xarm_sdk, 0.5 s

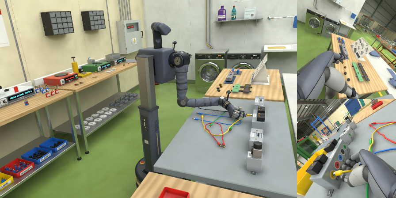R 208 -682 52, 25 -92 -31, -96 -27 0, 11, tips 15 34 124, 24 61 125, 7 59 126, -9 40 66, -21 39 60. L 480 4 386, 38 -81 -45, -91 -42 -2, 96, tips 15 12 123, 21 -106 124, 4 -106 125, -13 -107 122, -28 -104 102. Base. Camera -1370 -1366 778, 64 69 -33, 71 -70 -8
right.set_servo_cartesian([207.5, -681.7, 51.8, 179.8, -72.2, -74.3])
right.set_gripper_position(93)
right.move_thumb(15.1, 34.2, 124.5)
right.move_index(23.6, 60.7, 125.3)
right.move_middle(6.6, 58.7, 125.7)
right.move_ring(-9.4, 39.9, 65.7)
right.move_little(-20.9, 39.4, 59.5)
left.set_servo_cartesian([480.1, 3.8, 385.7, -177.4, -63.5, -67.7])
left.set_gripper_position(850)
left.move_thumb(15.0, 12.0, 123.1)
left.move_index(21.1, -105.7, 124.2)
left.move_middle(4.0, -106.2, 125.3)
left.move_ring(-12.6, -106.9, 121.5)
left.move_little(-28.1, -104.4, 102.2)
base.move(0.0, 0.0, 0.0)

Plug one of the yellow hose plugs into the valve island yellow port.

right.set_servo_cartesian([207.8, -681.6, 51.7, 179.9, -72.2, -74.4])
right.set_gripper_position(0)
right.move_thumb(15.1, 43.3, 124.8)
right.move_index(23.7, 51.0, 125.5)
right.move_middle(6.3, 46.9, 125.2)
right.move_ring(-9.5, 39.8, 65.6)
right.move_little(-21.1, 39.6, 59.4)
left.set_servo_cartesian([480.2, 4.0, 385.6, -177.5, -63.5, -67.7])
